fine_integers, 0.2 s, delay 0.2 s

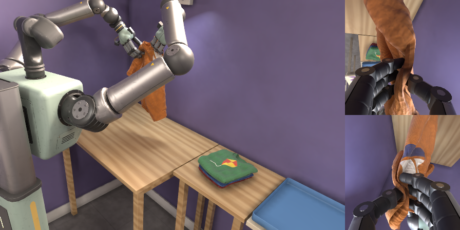R 594 -187 530, 44 57 -70, -90 25 -36, 2, tips 0 -6 143, 23 5 145, 0 13 147, -23 6 144. L 606 -68 480, 25 -61 -75, 96 3 29, 0, tips 0 6 142, 23 -4 144, 0 -12 147, -23 -5 144. Base. Camera -514 -851 788, 80 41 -43, 48 -87 6
59381,-18736,53000,-15495,17679,1908,166,0,-626,14287,2303,506,14462,0,1310,14687,-2303,635,14439,60646,-6806,48002,17929,16644,-3299,43,0,571,14247,2303,-374,14403,0,-1242,14659,-2303,-482,14428,0,0,0

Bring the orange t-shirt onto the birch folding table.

59941,-19385,51895,-16118,18184,-450,0,0,53,13938,2303,435,14410,0,395,14369,-2303,520,14394,60661,-5344,49290,17307,17697,-267,0,0,-248,13832,2303,-394,14384,0,-276,14338,-2303,-302,14340,6,9,2
